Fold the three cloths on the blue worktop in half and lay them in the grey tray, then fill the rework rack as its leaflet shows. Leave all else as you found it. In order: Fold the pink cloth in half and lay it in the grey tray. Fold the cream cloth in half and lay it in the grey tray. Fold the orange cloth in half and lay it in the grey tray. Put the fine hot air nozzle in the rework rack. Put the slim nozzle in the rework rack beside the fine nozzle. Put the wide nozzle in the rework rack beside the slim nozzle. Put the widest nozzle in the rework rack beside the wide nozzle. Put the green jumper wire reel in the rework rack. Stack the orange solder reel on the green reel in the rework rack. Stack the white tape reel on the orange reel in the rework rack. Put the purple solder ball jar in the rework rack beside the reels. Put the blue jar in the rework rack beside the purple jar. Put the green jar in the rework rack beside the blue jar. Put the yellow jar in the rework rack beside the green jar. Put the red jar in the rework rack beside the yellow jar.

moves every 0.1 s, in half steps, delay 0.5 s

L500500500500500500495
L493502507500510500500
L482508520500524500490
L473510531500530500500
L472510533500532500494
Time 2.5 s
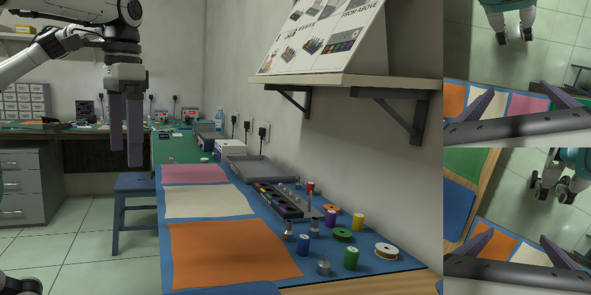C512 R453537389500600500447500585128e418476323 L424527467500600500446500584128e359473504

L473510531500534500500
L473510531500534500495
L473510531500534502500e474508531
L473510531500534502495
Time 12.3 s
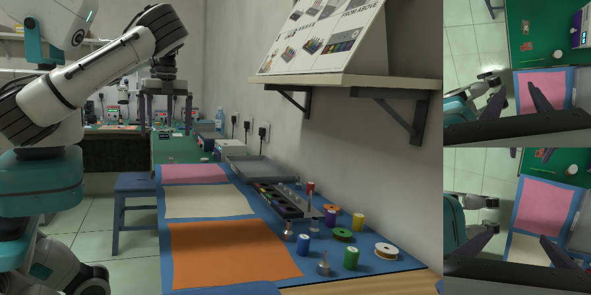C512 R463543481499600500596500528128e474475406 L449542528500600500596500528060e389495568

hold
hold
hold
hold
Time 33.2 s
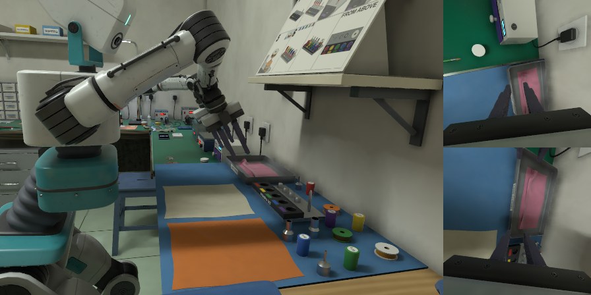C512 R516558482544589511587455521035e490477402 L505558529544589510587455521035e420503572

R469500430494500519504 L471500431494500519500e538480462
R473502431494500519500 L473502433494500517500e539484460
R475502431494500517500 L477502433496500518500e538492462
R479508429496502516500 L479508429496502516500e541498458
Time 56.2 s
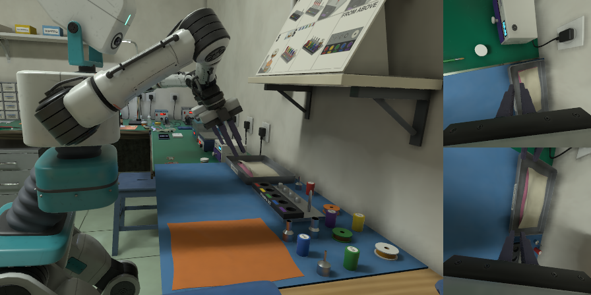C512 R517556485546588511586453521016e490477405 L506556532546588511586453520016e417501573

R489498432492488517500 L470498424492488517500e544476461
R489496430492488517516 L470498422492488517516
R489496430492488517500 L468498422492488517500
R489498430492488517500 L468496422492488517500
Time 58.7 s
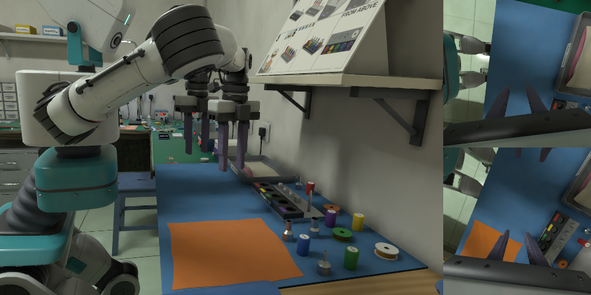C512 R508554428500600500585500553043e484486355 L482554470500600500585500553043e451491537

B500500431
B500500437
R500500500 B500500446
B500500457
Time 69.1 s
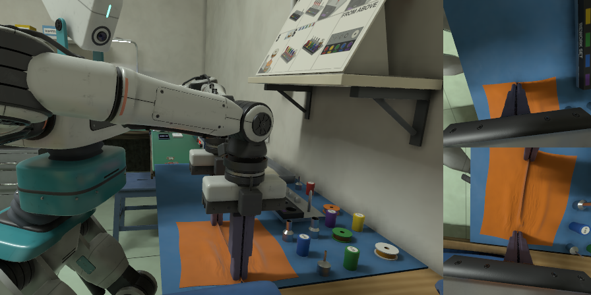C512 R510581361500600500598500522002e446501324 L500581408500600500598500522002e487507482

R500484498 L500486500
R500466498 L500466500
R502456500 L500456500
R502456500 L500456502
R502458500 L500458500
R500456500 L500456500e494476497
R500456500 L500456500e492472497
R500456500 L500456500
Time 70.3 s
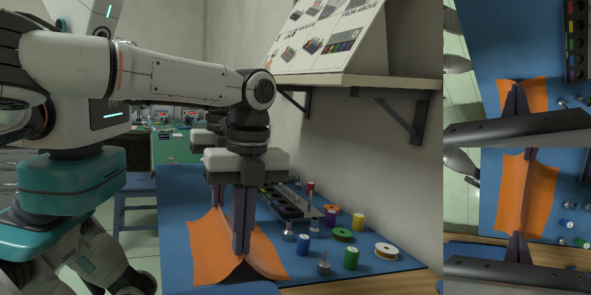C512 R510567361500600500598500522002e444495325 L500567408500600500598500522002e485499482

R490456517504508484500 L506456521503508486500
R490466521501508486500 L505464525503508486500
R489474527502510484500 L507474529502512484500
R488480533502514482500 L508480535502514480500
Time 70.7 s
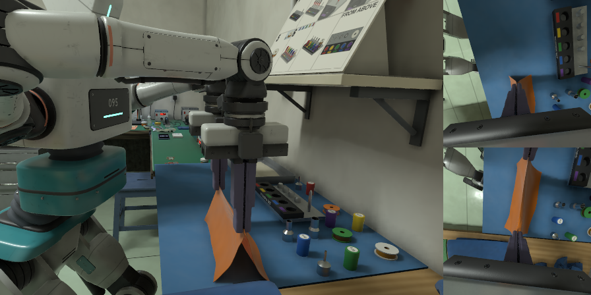C512 R510556362506600501598494519002e440491324 L500556409506600501598494519002e483492483

R485484543500516480500 L507484543502516480500e494474554
R483486550500516480500 L507486551500516480500
R479486560500516480500 L508488561500516480500
R479488568500516480500 L507490569502514480500
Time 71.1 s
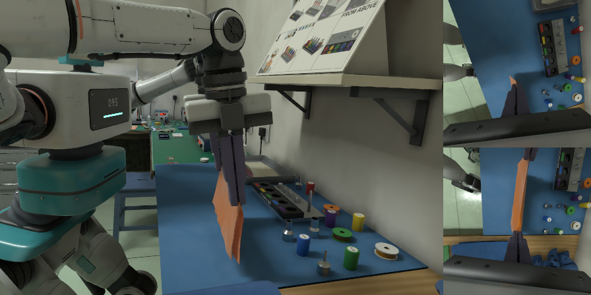C512 R508547366518598502598482512002e434489321 L502547414518598502598482512002e482486489

R476492576500516480500e513462530 L506490575502514482500
R476494574502514480500e514458536 L506494573502514482500
R485498547501508488500 L505498547501508488500
R494500515
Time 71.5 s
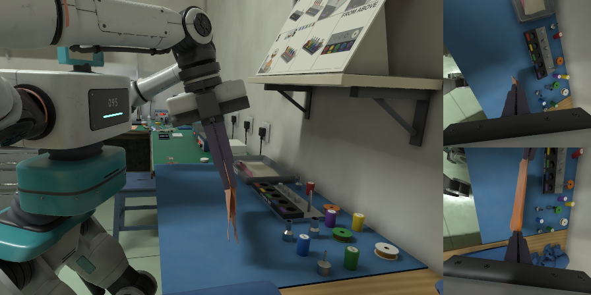C512 R504544376533594499594467501002e432485321 L503544424533594499594467500002e481482502

L500500500
hold
hold
hold
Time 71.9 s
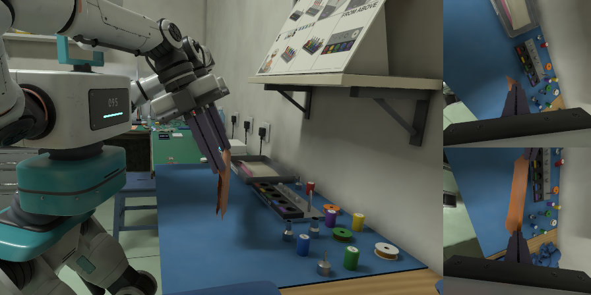C512 R499542391547588495588453491002e435478328 L505542440546588495588453490002e479481518

L500500498500502500500
hold
hold
hold
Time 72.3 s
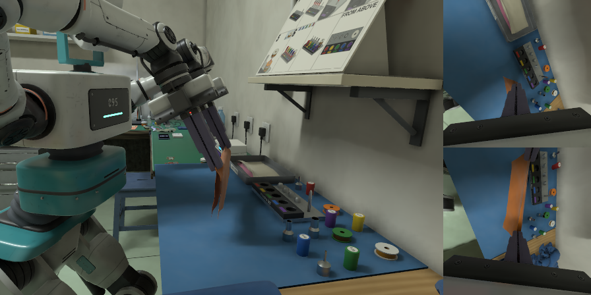C512 R499542392547588495588453490002e435478328 L505542440547588495588453490002e479481518

hold
hold
hold
hold
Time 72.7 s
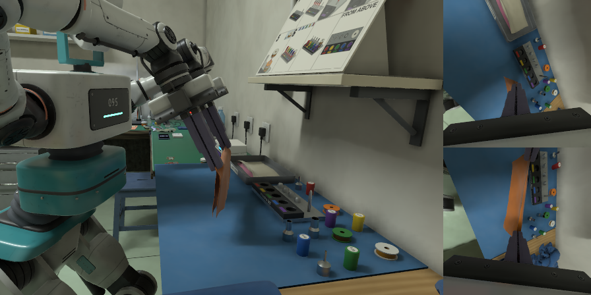C512 R499542392547588495588453490002e435478328 L505542440547588495588453489002e479481518

hold
hold
hold
hold
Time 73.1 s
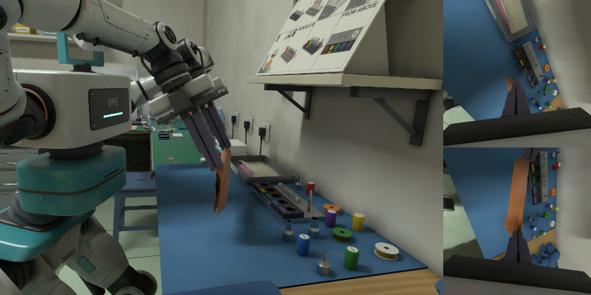C512 R499542392547588495588453490002e435478328 L505542440546588495588453489002e479481518

B500500501
B500500509
B500500523
L502500502 B500500538
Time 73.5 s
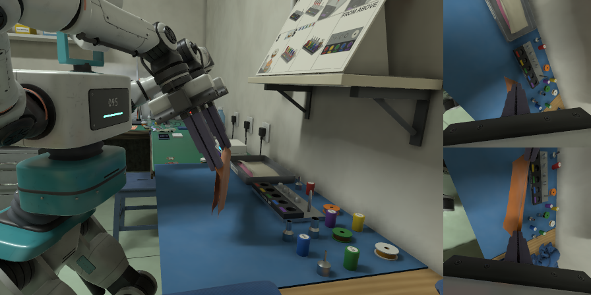C512 R499542392547588495588453490002e435478328 L505542440546588495588453489002e479481518

R502500502 L502500504 B500500550
B500500560
L498500502500498500500 B500500567
B500500571
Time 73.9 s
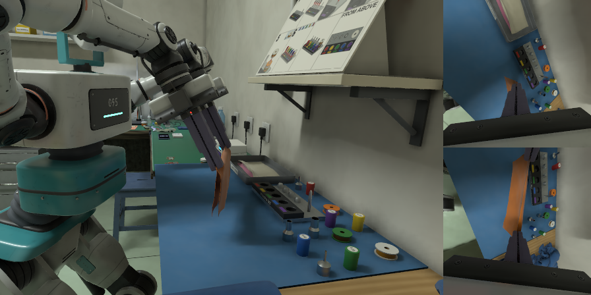C512 R500542394547588496588453492002e439478329 L505542442547588496588453491002e477481521

R500500500 L500500502 B500500571
B500500568
B500500562
B500500553
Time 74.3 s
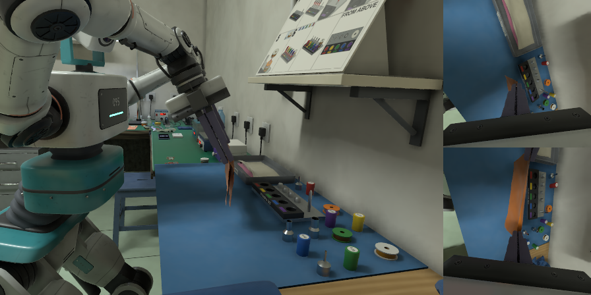C512 R507542412547588503588453506002e458478339 L504542461547588503588453505002e462481535

L500500498 B500500541
B500500527
R500500498 B500500512
R500500496 L500500498
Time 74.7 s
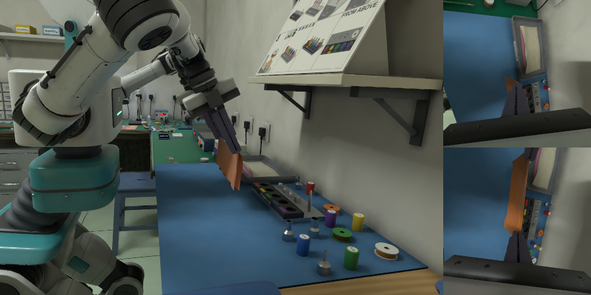C512 R511542437545588513585453525002e478478355 L498542484545588513585453525002e441482547

hold
hold
hold
L500500500
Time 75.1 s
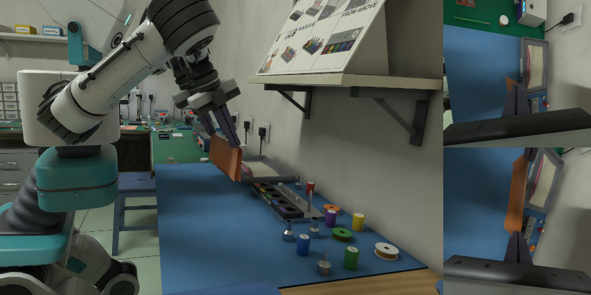C512 R511542450543588518582453534002e486478363 L493542495543588518582453534002e432481551

hold
hold
R499500506500500498500 L501500508
R496498540503504492500 L505498545503504492500
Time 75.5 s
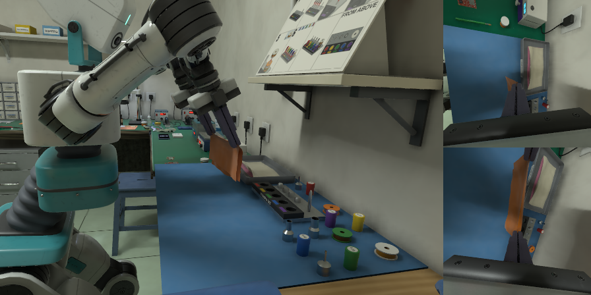C512 R511542450543588518582453534002e486478363 L493542495543588518582453534002e432481551

R494498578506508485500 L511498584506508483500
R496496592506510481500 L516498598506510481500
R503496587506512479500e499468604 L520496593506510481500
R510496575508510479500e492474596 L525496581506510481500
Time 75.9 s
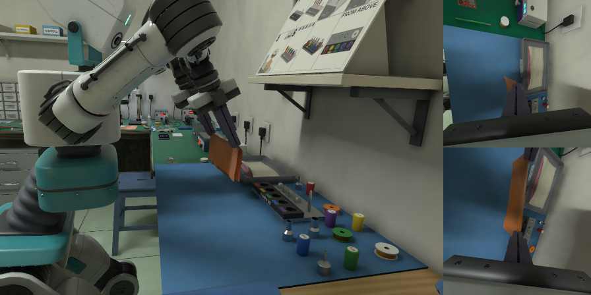C512 R511542450543588518581453534002e486478363 L493542495543588518582453534002e432482551

R517496570508510481500 L528496573506510481500
R522496559508510481500 L535496564508510479500
R527496547506510481500 L541496553508508479500
R536496540506506481500 L546496543506506483500e478520516
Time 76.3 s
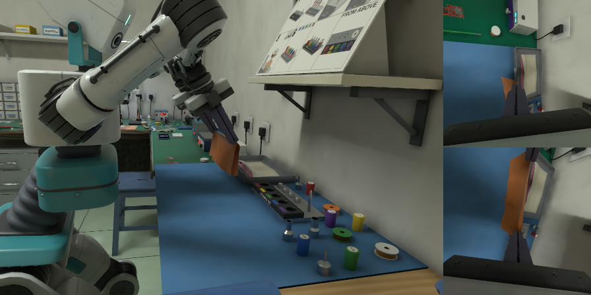C512 R511541466554582518577443527002e487471384 L496541512554582518578443527002e419488566

R545500535504502482500 L550500540504502484500e491516509
R555502534504500484500 L556502536504500484500e502514504
R563504533504500484500 L561504533504500484500
R565506527504498484500 L561504527504500484500
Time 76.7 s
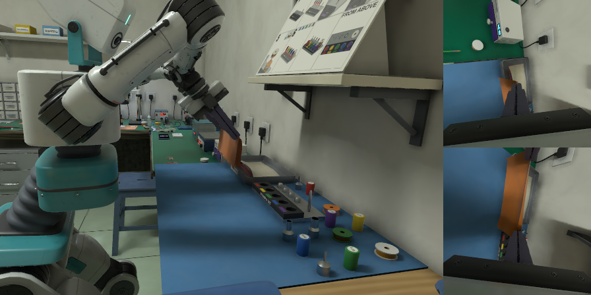C512 R514541480567572517570431518002e486469401 L503541527567572517570431518002e409495574

R564506523505498487500 L558506522504500484500
R561506517503500490500 L556506518503500488500
R557506512503500492500 L555508514501498492500
R553508510501500494500 L553508512501498494500
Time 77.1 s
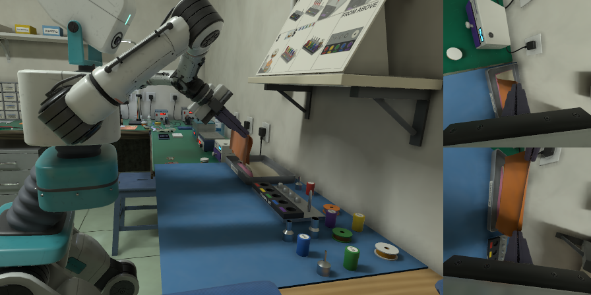C512 R525541488576563517561422514002e487472408 L514541536575563518561422514002e409499575

R551510510501500494500e507514509 L549508511501500494500
R545510511 L543510511501500494500
R537510508502500496500 L537510508
R532512505 L529512507500500498500
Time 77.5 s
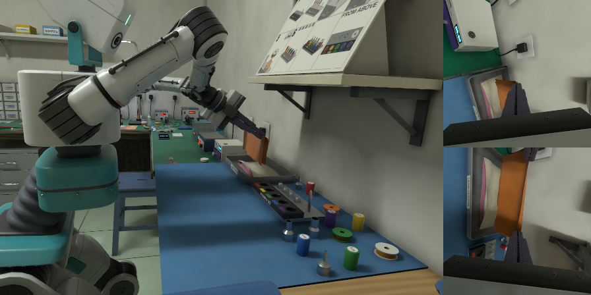C512 R538542493581555519554417513002e489477411 L527542540581555519554417512002e415502573

R526512505500500498500 L524512505
R520514504 L519514506
R518514504 L518514504
R514516503 L514514503
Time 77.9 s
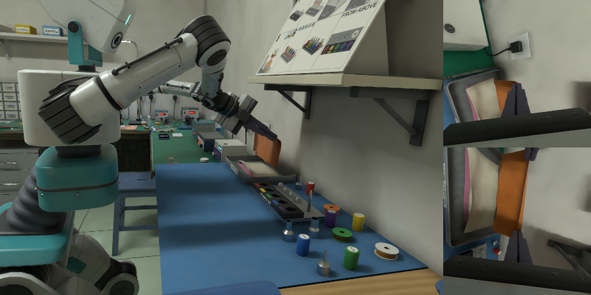C512 R549544495583553519551415512002e491480413 L538545543583552520551415512002e420505571

R510516501 L508516503
R504510500 L504510502
hold
hold
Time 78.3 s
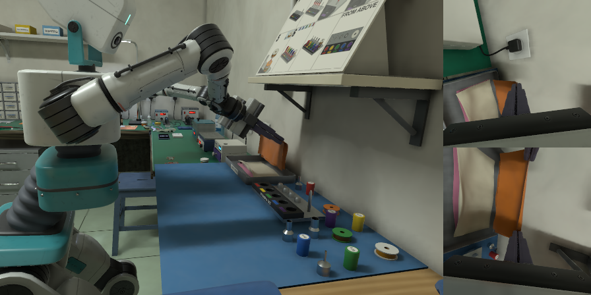C512 R554547497583552519550414512002e492483415 L543547544583552520550415512002e423507569

hold
hold
hold
hold
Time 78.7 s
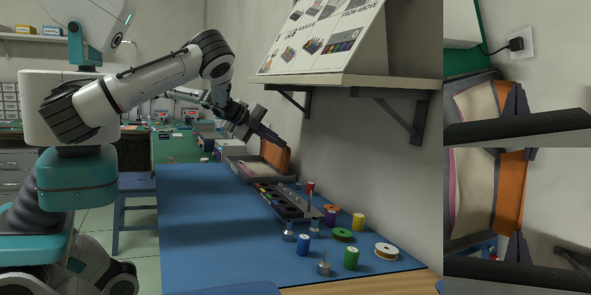C512 R556550497583552520550414512002e493485415 L545550544583552520550414512002e424508569

hold
hold
hold
hold
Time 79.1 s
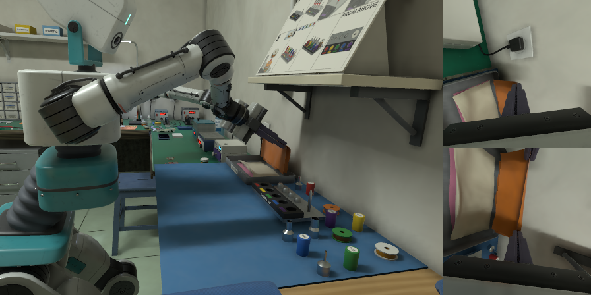C512 R556550497583552520550414512002e493485415 L544550544583552520550415512002e424508569

R500508500500500502500 L500510500e502498498
R498518500500500504500 L498518500500500502500
R496522498500500504500 L496522500500500504500
R494522497500500504500 L494524499499500506500
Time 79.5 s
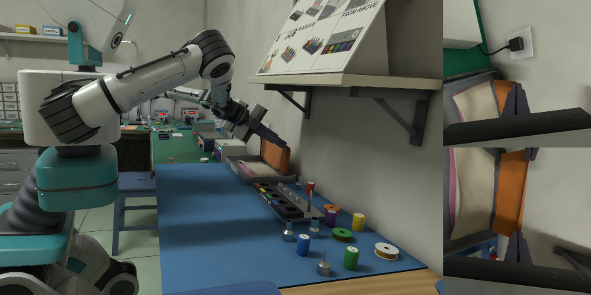C512 R556550497583552519550414512002e493485415 L544550544583552520550414512002e424508569

R488522497497500506500 L488522497499500508500
R482522496497500510500 L482522496497500510500
R475522493497500510500 L474522495497500510500
R471524493497500510500 L471522493497500510500
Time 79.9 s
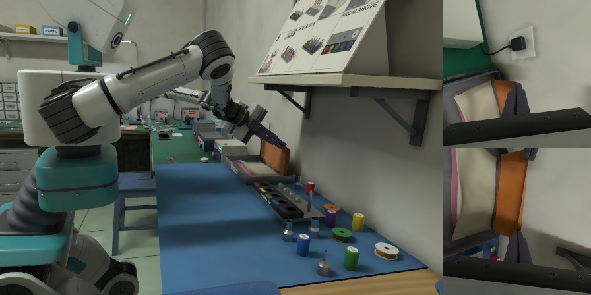C512 R555552497582553519552415512002e494486415 L544552544583553520551415512002e424508569

R469522493497500510500 L469522493499500512500
R469522491497500512500 L469522493499500512500
R473522491497500512500e498496498 L473522493497500510500
R475522493497502510500 L474520495497498510500
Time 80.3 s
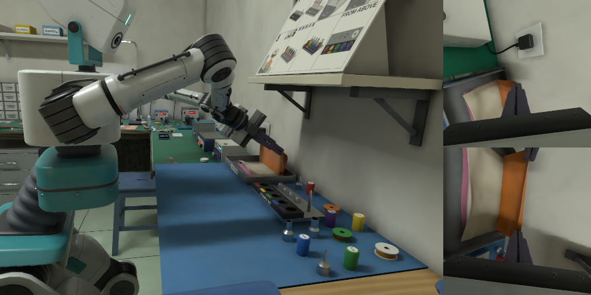C512 R552557496579558519556418513002e494487415 L541557543579558519556419514002e424508570

R476520495497500508500 L474522495499498510500
R477520493499500510500 L477520493499500508500
R477520493499500510500 L477522493497500510500e494494503
R476522495497500510500 L476522495497500510500
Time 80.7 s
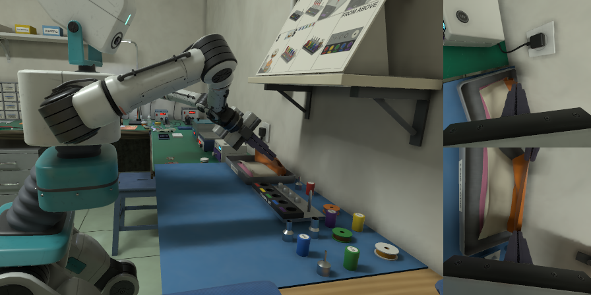C512 R546562494574564518563423515002e494487414 L534562542575564518563423515002e422508571

R476522495497500510500 L476520495497500510500
R475524493497500510500 L475524493497500512500
R475522491497500512500 L475524493499500512500
R477520493497500512500 L476522495499500512500
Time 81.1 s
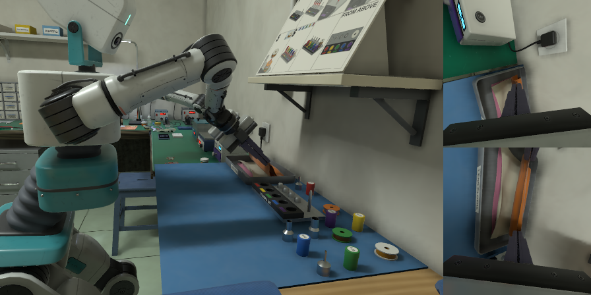C512 R540566493570570517568428516002e495487414 L529567540570569517567428516002e421508571

R486514497 L484512496
hold
R498500500 L500500500
hold
